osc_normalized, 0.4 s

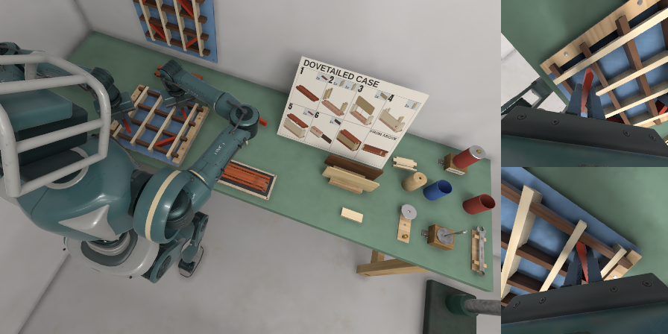R 451 -10 909, 1 1 -100, 71 -70 0, 11. L 303 133 954, 0 0 -100, 71 -71 0, 11. Base. Camera -64 -432 1783, 40 9 -91, 35 -94 6

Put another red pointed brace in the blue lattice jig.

[-0.001, 0.000, -0.001, 0.000, 0.000, 0.000, 0.53, 0.000, -0.001, -0.048, 0.000, 0.000, 0.000, 1.00, 0.000, 0.000, 0.000]
